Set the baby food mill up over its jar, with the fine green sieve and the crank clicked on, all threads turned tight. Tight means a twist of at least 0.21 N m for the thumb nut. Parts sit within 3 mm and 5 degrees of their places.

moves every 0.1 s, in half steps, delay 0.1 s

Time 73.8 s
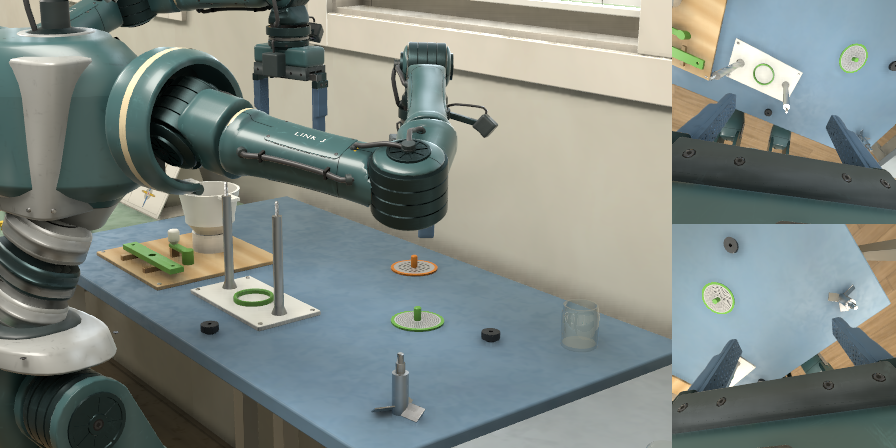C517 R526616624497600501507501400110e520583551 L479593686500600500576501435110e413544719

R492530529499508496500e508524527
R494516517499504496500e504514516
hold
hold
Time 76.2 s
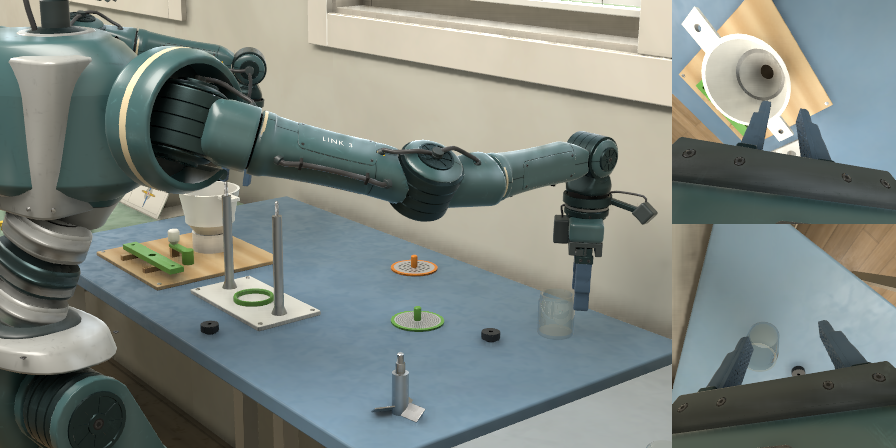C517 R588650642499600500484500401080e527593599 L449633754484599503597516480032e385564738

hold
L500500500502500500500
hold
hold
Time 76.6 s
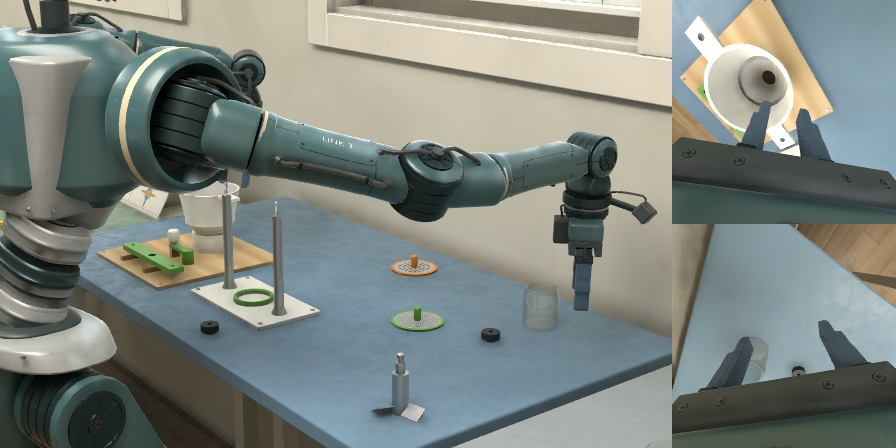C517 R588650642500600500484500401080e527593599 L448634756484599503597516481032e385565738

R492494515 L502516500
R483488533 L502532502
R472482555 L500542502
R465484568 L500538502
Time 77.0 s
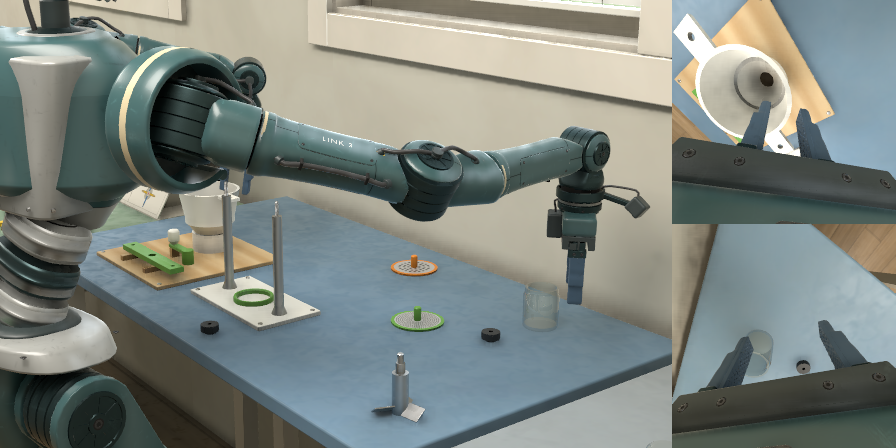C517 R586648647500600500484500401080e527593600 L448638756484599503597516481032e386567738

R465500568 L500524500
R472518555
R484532531
R493540509
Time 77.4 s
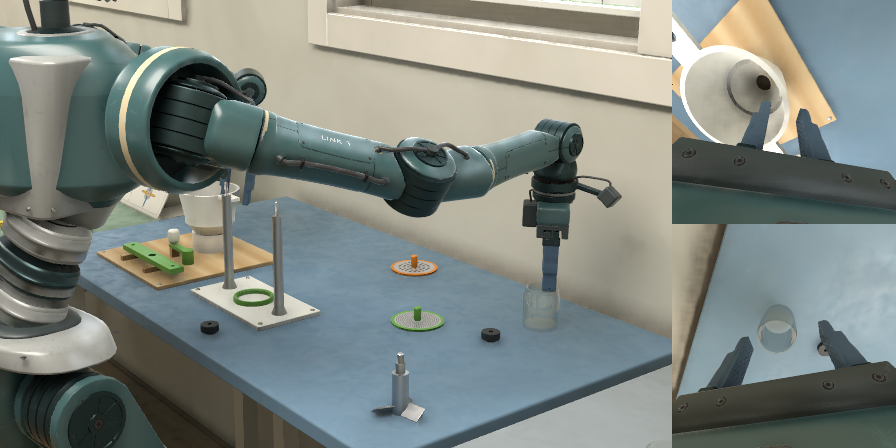C517 R579649660500600501484500401080e525593607 L448642756484599503597516481032e386569738

R500542500
R500540500500500500500
R500536500
R500532500
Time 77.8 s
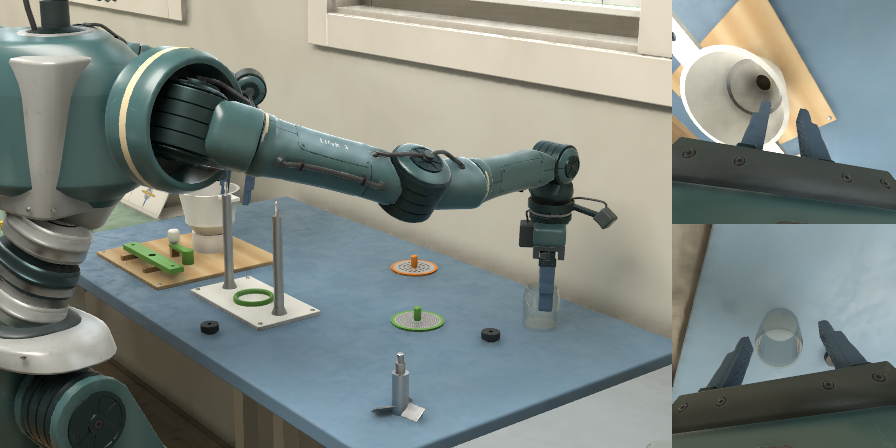C517 R578658660499600500484500401080e524596609 L448642756484599503597516481032e386569738

R500518500
hold
hold
hold
R495498509
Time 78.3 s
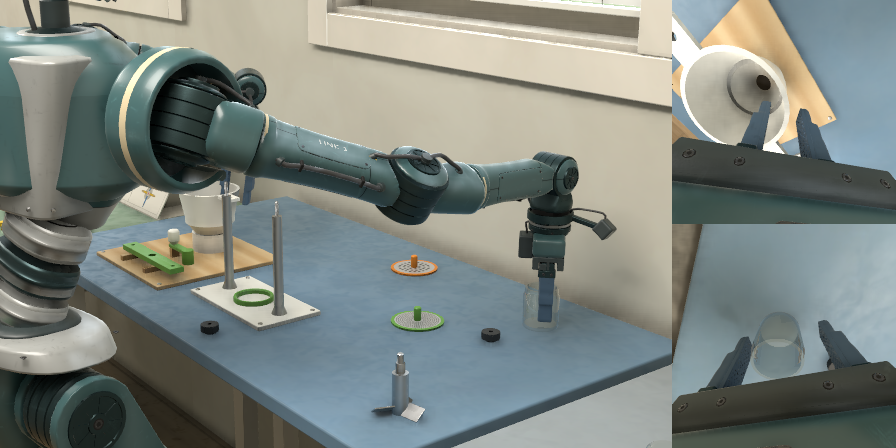C517 R578661660499600500484500401080e523597611 L448642756484599503597516481032e386569738

R490498516
R492498513
hold
hold
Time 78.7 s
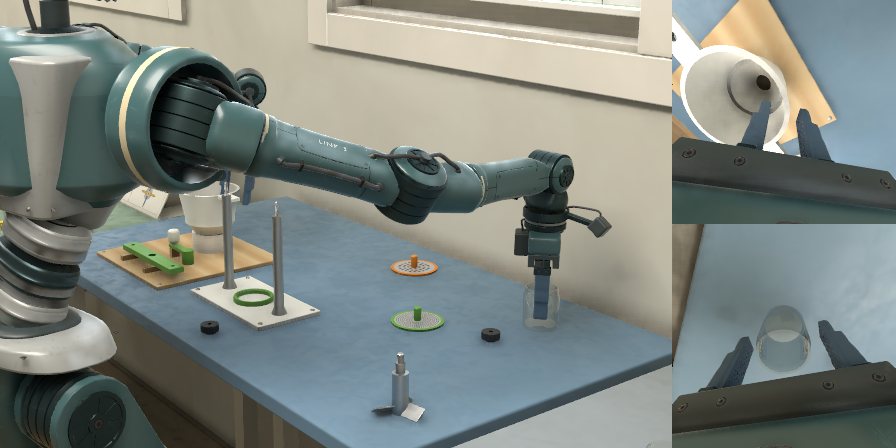C517 R577661662500600500484500401080e523597611 L448642756484599503597516481032e386569738

hold
R500500500500500500471
hold
hold
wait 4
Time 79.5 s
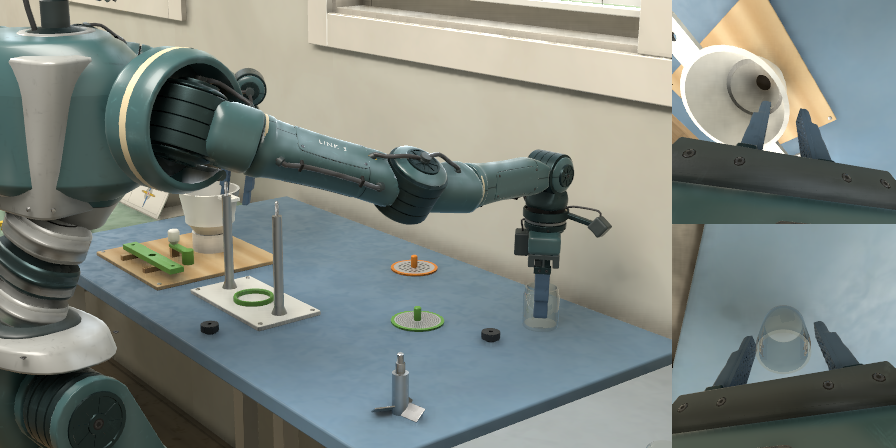C517 R577661662500600500484500401066e523597611 L448642756484599503597516481032e386569738

hold
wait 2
R498490502500500500493
R493472507500500500504
R473460522500494500500
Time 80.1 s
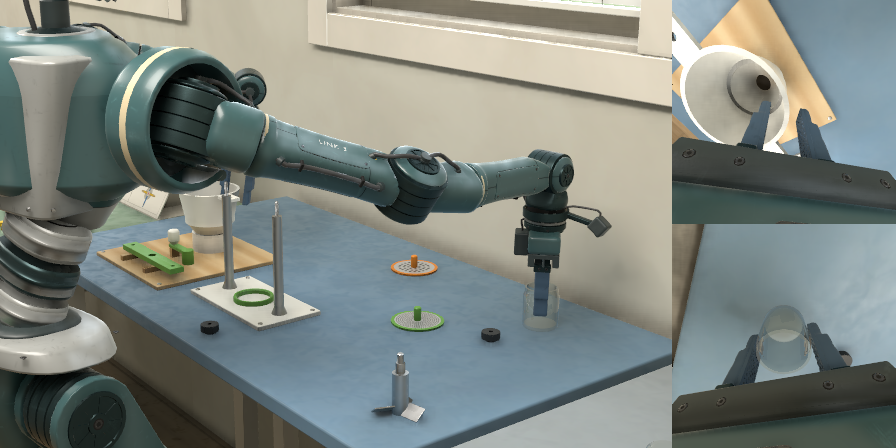C517 R577661662499600500484500401056e523597611 L448642756484599503597516481032e386569738

R443456541500484500500e500512486
R414460551500472500500
R398462551500462500500
R389466546500456500500
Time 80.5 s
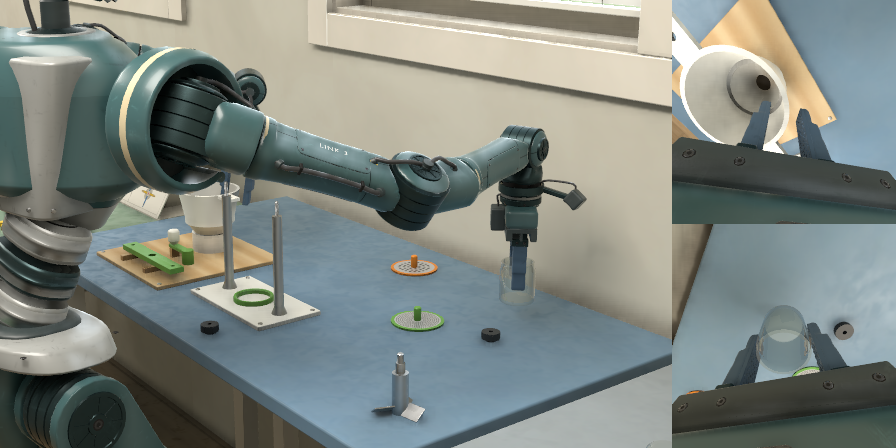C517 R566652670500600501495500400055e523599608 L448642756484599503597516481032e386569738

R385470541498450500500
R382474539498448502500
R382476537500446502500
R380480534500444500500
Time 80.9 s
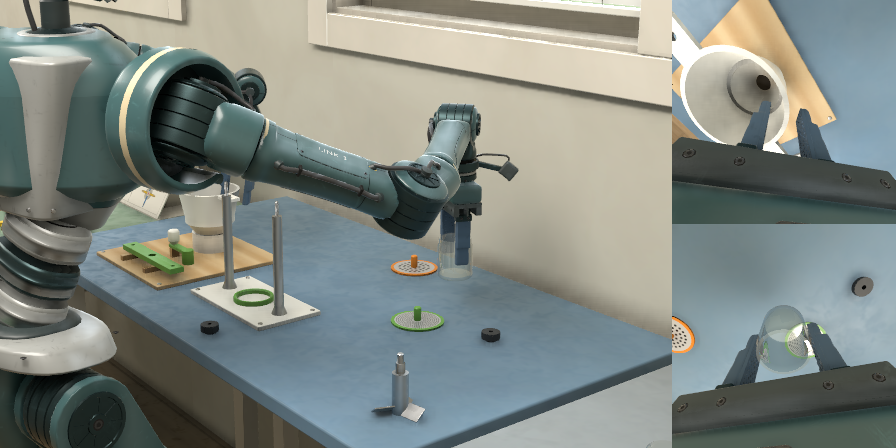C517 R541645679500600500530500405055e522601607 L448642756484599503597516481032e386569738

R377484532500442500500e497490523
R377488530500442502500e500480526
R378492526500444502500e497480533
R376500522500444500500e492486540
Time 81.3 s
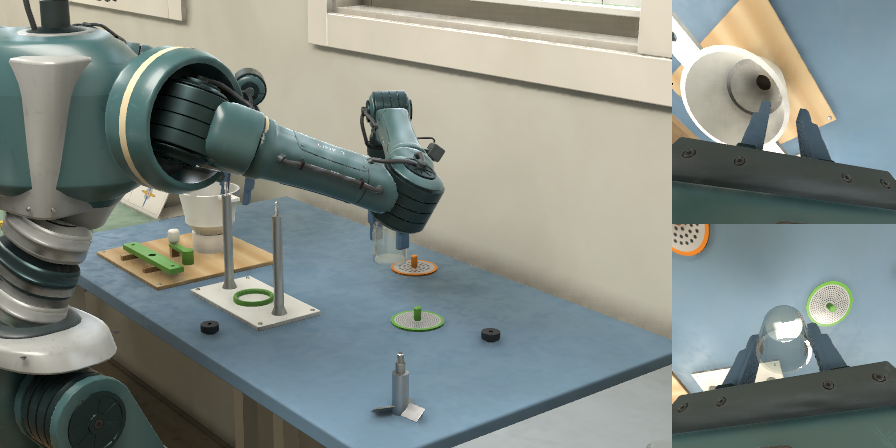C517 R515641685500600500567500426055e521600612 L448642756484599503597516481032e386569738

R375506518500446500500
R375512514498448502500
R378522510498452500500
R385532504500458500500
